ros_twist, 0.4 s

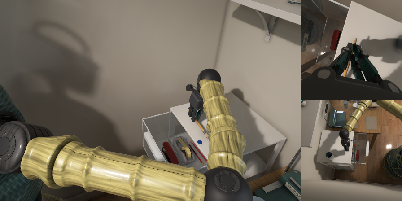R 634 -573 934, 16 18 -97, 74 -67 0, 8. Camera -158 -700 1605, 73 32 -60, 40 -92 0

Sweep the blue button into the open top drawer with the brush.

twist: {linear: {x: -0.017, y: 0.016, z: -0.035}, angular: {x: -0.01, y: -0.01, z: 0.03}}
gripper: {position: 0.000}
